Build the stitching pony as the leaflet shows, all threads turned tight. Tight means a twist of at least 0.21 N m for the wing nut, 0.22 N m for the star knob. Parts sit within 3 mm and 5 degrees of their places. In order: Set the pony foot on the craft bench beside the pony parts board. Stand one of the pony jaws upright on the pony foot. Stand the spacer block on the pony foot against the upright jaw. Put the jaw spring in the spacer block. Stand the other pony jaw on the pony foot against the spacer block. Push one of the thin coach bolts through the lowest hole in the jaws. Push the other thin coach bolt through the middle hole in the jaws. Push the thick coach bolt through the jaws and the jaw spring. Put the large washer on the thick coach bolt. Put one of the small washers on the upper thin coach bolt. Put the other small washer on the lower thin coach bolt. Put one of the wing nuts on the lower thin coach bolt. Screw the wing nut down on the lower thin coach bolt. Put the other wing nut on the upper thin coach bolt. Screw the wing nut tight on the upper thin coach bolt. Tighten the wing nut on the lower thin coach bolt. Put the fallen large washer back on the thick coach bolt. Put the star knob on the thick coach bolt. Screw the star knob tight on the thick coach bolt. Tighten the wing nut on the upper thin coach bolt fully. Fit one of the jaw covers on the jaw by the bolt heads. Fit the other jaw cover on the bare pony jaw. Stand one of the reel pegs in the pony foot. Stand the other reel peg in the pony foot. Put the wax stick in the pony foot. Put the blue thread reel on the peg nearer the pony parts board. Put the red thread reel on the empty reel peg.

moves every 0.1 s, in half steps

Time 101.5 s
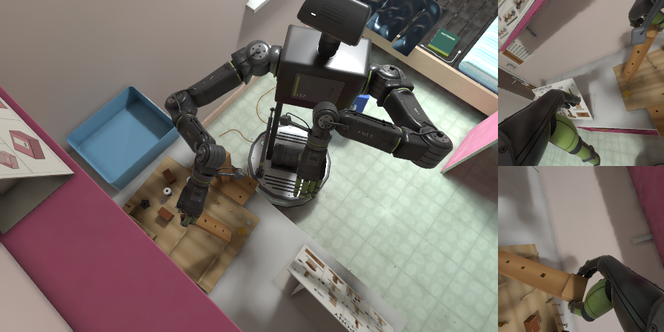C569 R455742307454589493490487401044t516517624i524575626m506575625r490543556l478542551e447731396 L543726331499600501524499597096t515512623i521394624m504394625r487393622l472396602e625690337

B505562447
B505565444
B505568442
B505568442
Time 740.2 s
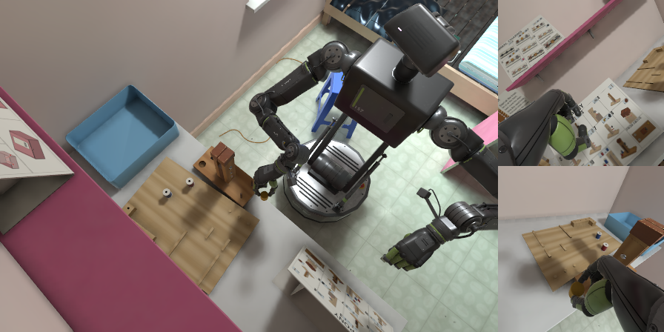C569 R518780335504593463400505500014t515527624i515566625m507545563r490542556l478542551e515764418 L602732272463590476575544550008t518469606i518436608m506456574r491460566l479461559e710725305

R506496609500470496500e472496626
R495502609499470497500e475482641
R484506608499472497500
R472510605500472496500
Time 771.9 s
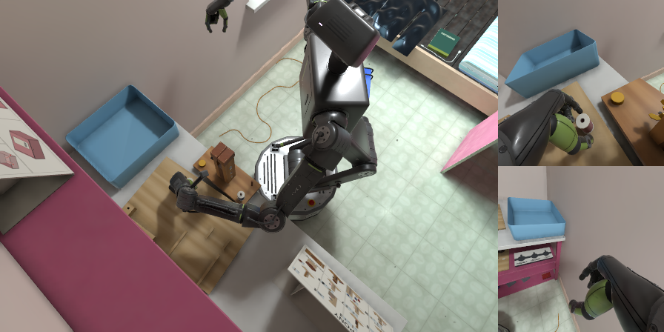C569 R468765513504594465400503497027t515518625i515576625m506544574r490540566l479539560e564715547 L441803351520595523576500435028t515483624i515423625m506457574r490460566l479461560e522760306

Lt500495500i500505500
hold
Lt500495500
Lt500496500i500504500
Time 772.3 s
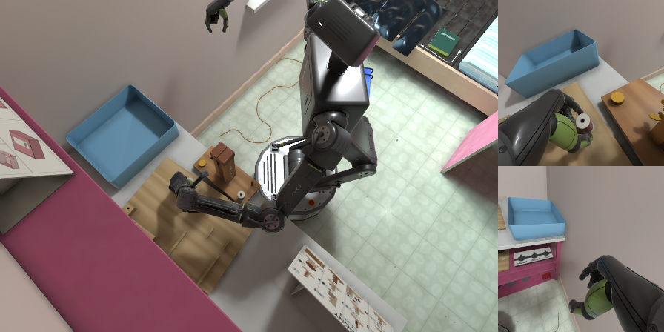C569 R468764513504594465400503497027t515518625i515576625m506544574r490540566l479539560e564715547 L441803351520595523576500435021t515478624i515428625m506457574r490460566l479461560e522759306

Lt500496500i500504500
Lt500496500i500504500
Lt500496500i500504500
Lt499496500i499504500
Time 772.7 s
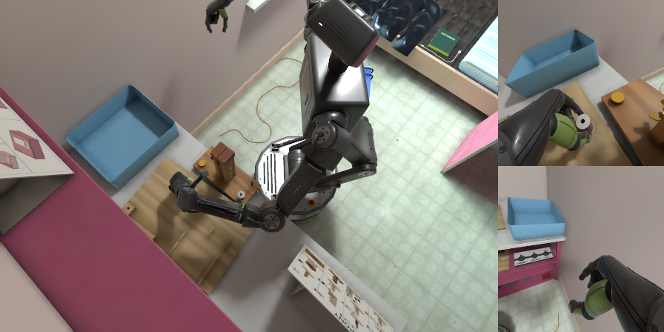C569 R468765513504594465400503497027t515518625i515576625m506544574r490540566l479539560e564715547 L441803351520595523576500435015t516474625i515432625m506457574r490460566l479461560e522759306

Lt499499500i499502500
Lt500496499i500504499m500500499
Lt501491498i502509498m500500497r500500498l500500498
Lt501487496i502512496r500500497l501500497
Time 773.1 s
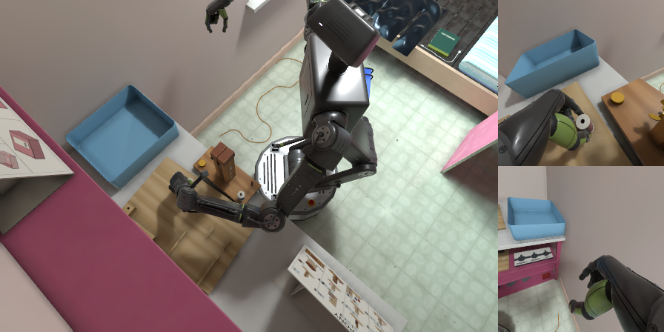C569 R468765513504594465400503497027t515518625i515576625m506544574r490540566l479539560e564715547 L441803351520595523576500435014t515473624i516433625m506456572r490460565l479461559e522759306

L503496500t501488497m500500497
L503488500t501487497i501513497m500500497r500500497l501499497e498490493
L501476498m500500497r500500497
L501458498m500500497l500500498
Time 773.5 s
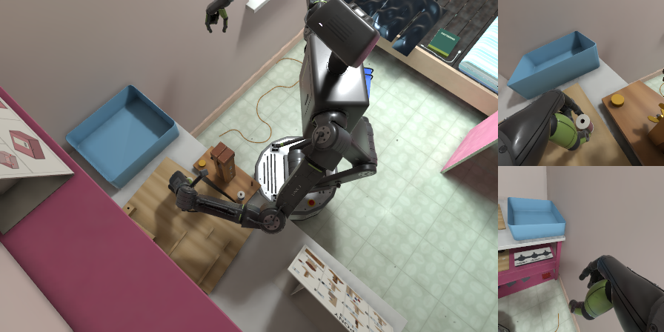C569 R468765513504594465400503497027t515518625i515576625m506544574r490540566l479539560e564715547 L441800351520595523576500435013t515473624i515433625m506456569r491460561l479460555e522758305

L504446495m500500497r500500497l500500498
L510438473
L521434448m500500497r500499497l500500498
L535442429501502498500
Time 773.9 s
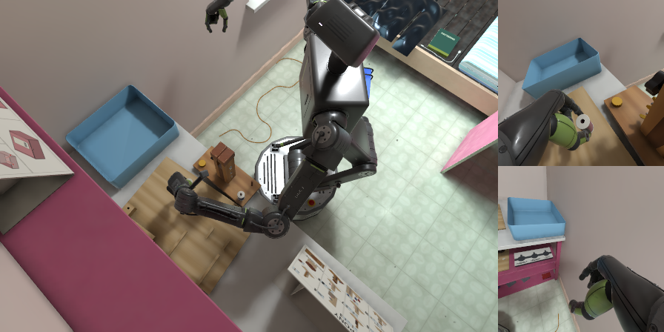C569 R468765513504594465400503497027t515518625i515576625m506544574r490540566l479539560e564715547 L444787343519595523576500435013t515473624i515433625m506456565r491460558l479460553e524753300

L547454423m500499497l500499498
L564466428500506500500r499499499
L578474438500508500500
L589478451501510498500
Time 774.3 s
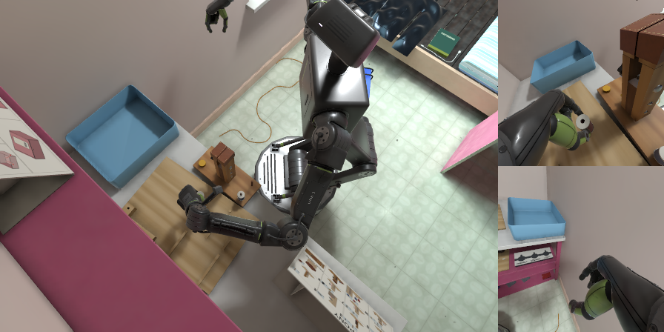C569 R468764513504594465400503497027t515518625i515576625m506544574r490540566l479539560e564715547 L459780328520596522573500432013t515473624i515433625m506455563r490459557l479459552e536747290

L593482462501512498500r500499499l500499499
L597484480501516498500
L598486498500520500500
L597490520500524500500r500498499
